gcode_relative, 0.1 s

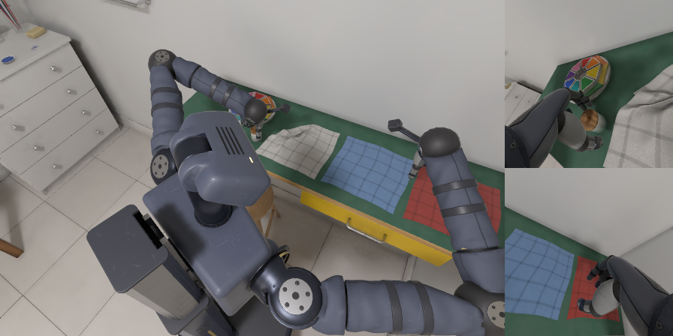R 576 -221 997, 0 0 -100, 100 0 0, 25, tips 15 19 125, 15 75 126, 7 44 74, -10 40 66, -21 39 60. L 433 300 871, 0 0 -100, -52 -86 0, 62, tips 15 -8 125, 24 -85 125, 6 -85 125, -10 -40 66, -21 -39 60. Base. Camera -58 -277 1643, 37 47 -80, 74 -67 -5

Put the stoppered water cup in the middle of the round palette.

T1 G91 G1 X0.0 Y0.0 Z0.0 A0.0 B0.0 C0.0 S25.5
T2 G91 G1 X0.0 Y0.0 Z0.0 A0.0 B0.0 C0.0 S61.9
